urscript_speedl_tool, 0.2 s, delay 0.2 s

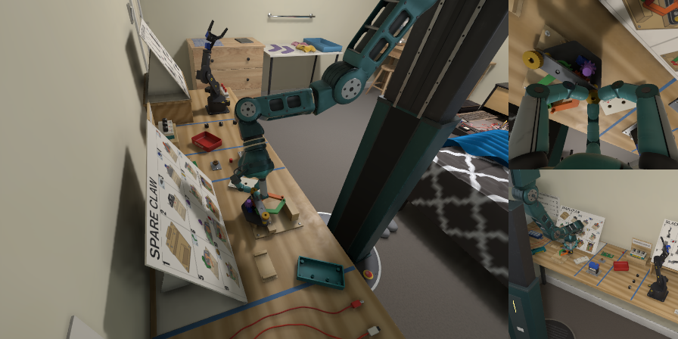R 22 502 492, -1 100 0, -43 0 90, 15, tips 0 -17 136, 15 8 135, -12 7 135. Base. Camera 565, 3 64 77, 100 -5 0

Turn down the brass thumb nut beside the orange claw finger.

speedl(in_tool([0.000, 0.000, 0.015, 0.00, 0.00, 0.00]), a=5)
rq_move(254)
set_thumb([0.000, 0.000, 0.000])
set_index([-0.002, -0.005, -0.001])
set_middle([-0.001, -0.003, 0.006])
set_base([0.000, 0.000, 0.00])
